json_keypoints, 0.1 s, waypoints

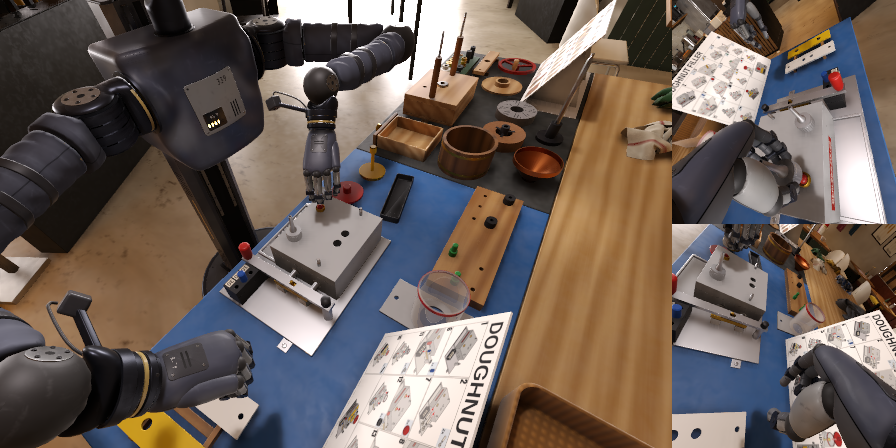R 543 -371 167, 0 0 -100, 34 94 0, 18, tips 15 24 124, 15 70 125, 6 44 74, -10 40 66, -21 38 59. L 385 12 140, 0 0 -100, -55 84 0, 26, tips 15 -27 124, 21 -68 125, 4 -69 125, -13 -62 122, -28 -64 109. Base. Camera 762 -371 625, -43 50 -75, 80 60 -5
{"right": {"points": [543.4, -371.7, 287.0, 536.5, -389.3, 166.9, 549.7, -353.3, 167.0], "thumb": [14.9, 23.6, 124.1], "index": [15.0, 70.2, 125.2], "middle": [6.0, 43.6, 73.9], "ring": [-10.1, 40.0, 65.7], "little": [-21.2, 38.5, 59.1]}, "left": {"points": [385.6, 11.6, 259.6, 372.4, 30.9, 139.7, 397.8, -7.7, 139.6], "thumb": [15.1, -27.0, 123.8], "index": [20.7, -68.0, 125.2], "middle": [4.2, -68.5, 125.0], "ring": [-12.6, -61.8, 121.8], "little": [-28.0, -63.9, 109.4]}, "base": [0.0, 0.0, 0.000]}

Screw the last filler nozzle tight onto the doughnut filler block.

{"right": {"points": [544.1, -370.6, 287.3, 537.0, -388.9, 167.2, 550.6, -351.6, 167.3], "thumb": [15.1, 23.1, 124.3], "index": [14.8, 69.8, 125.1], "middle": [5.7, 44.0, 73.9], "ring": [-10.1, 40.0, 65.4], "little": [-20.9, 38.5, 59.1]}, "left": {"points": [385.7, 11.6, 245.6, 376.1, 25.3, 125.7, 394.0, -2.1, 125.6], "thumb": [16.4, -41.7, 119.9], "index": [20.1, -57.2, 122.3], "middle": [4.6, -62.8, 123.2]}, "base": [0.1, 0.0, 0.000]}
